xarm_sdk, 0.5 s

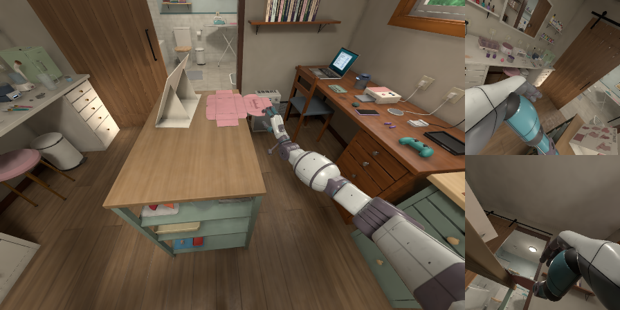R 987 -281 20, 93 28 -22, 22 0 97, 49, tips 22 24 153, 30 93 155, 6 93 154. L 504 620 401, 74 -51 -44, -50 -85 16, 119, tips 21 13 152, 30 -130 154, 6 -130 154. Base. Head -6 46. Camera 219 -9 523, 69 -7 -72, -10 -99 0
right.set_servo_cartesian([986.7, -280.8, 20.1, 102.5, -3.7, 106.2])
right.set_gripper_position(349)
right.move_thumb(21.7, 23.5, 153.1)
right.move_index(29.7, 92.8, 154.7)
right.move_middle(6.0, 92.8, 154.3)
left.set_servo_cartesian([504.3, 619.9, 400.8, 159.7, -61.8, -12.2])
left.set_gripper_position(850)
left.move_thumb(21.4, 13.5, 151.9)
left.move_index(29.9, -129.6, 153.6)
left.move_middle(5.8, -130.1, 154.5)
base.move(0.0, 0.0, 0.0)
head.move(-6.0, 46.0)

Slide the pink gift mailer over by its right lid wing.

right.set_servo_cartesian([1001.1, -277.6, 14.3, 102.6, -3.4, 105.7])
right.set_gripper_position(348)
right.move_thumb(21.8, 23.3, 153.1)
right.move_index(29.7, 93.6, 154.8)
right.move_middle(5.9, 92.9, 154.3)
left.set_servo_cartesian([504.3, 620.2, 400.5, 159.7, -61.8, -12.2])
base.move(-0.1, 0.1, 0.0)
head.move(-6.2, 46.0)
